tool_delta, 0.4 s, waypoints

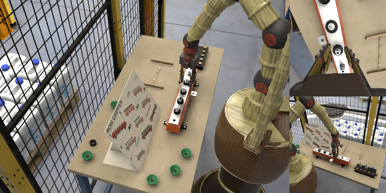R 210 1203 1273, 0 100 1, -87 0 49, 44. Base. Camera 2136, -2 72 69, 100 2 0

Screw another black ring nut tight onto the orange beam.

R500500500499500407500 B500500500
